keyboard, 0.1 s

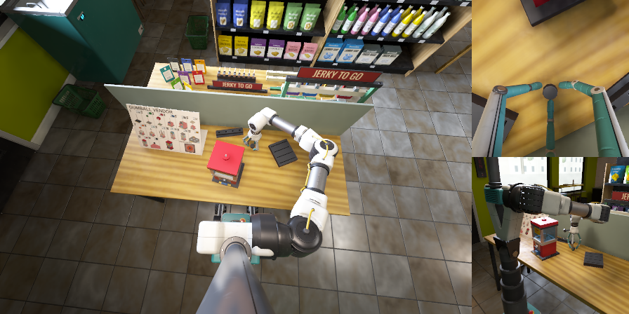R 111 1102 510, 0 100 0, -36 0 93, 42, tips 0 -27 200, 24 14 199, -23 14 199. Base. Camera 1127, 0 93 36, 100 0 0

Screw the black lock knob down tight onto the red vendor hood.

> x3 thumb 0 3 0 index -2 -1 0 middle 2 -2 0
